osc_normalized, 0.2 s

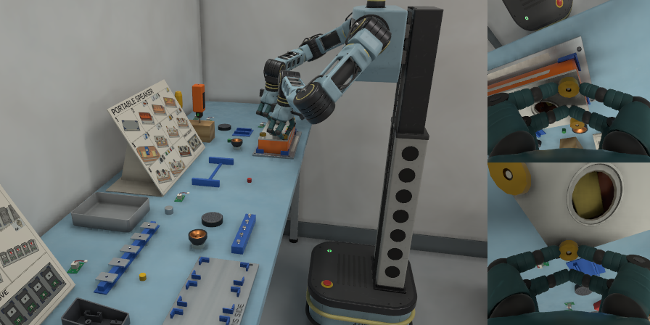R 435 -112 62, 12 -6 -99, 38 92 -1, 18, tips 19 -17 108, 19 17 109, -19 5 107, -19 -5 107. L 355 109 63, 14 -5 -99, 33 94 0, 23, tips 19 19 109, 19 -20 109, -19 -6 110, -19 7 110. Base. Camera 149 1610 597, 20 -90 -39, -98 -22 -1

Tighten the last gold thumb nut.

[-0.041, -0.033, -0.001, 0.006, 0.003, -0.675, 0.94, 0.000, 0.000, 0.000, 0.000, 0.000, 0.000, 0.000, 0.000, 0.000, 0.000, 0.000, 0.000, 0.000, 0.000, 0.000, 0.000, 0.000, 0.000, 0.90, 0.000, -0.038, -0.023, 0.000, 0.051, -0.031, 0.000, 0.030, -0.038, 0.000, -0.030, -0.038, 0.000, 0.000, 0.000]
